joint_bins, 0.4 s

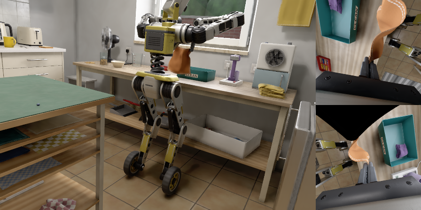R joints 119 36 -98 130 101 -71 3, 328 -50 1041, 20 21 -96, 98 0 20, 2. L joints 111 34 -89 129 100 -95 6, 326 102 1041, 21 9 -97, -98 -1 -21, 2. Torso joints 398. Base. Camera -1403 -869 1121, 81 51 -28, 55 -83 8

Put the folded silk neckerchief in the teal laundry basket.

134 124 125 127 149 115 124 12 123 134 133 131 143 132 127 11 128 128 128 128
